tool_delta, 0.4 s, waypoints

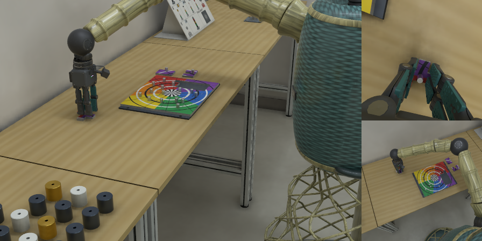R -326 712 1620, 1 100 -1, -30 -1 -95, 27. Base. Camera 747, 0 43 90, 100 1 0

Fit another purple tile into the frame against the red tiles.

R501500506500499500500 B500500500
